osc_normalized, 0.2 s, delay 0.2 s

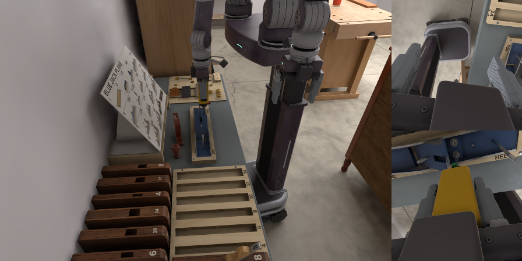R 311 90 180, 0 1 -100, -20 -98 -1, 46. L 131 444 322, 0 -1 -100, 96 -28 1, 94. Base. Camera 543 998 716, -16 -77 -62, -97 24 -5

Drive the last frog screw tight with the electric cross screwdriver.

[0.000, 0.000, 0.000, 0.000, 0.000, 0.000, 0.23, 0.002, 0.000, 0.000, 0.000, 0.000, 0.000, -1.00, 0.000, 0.000, 0.000]
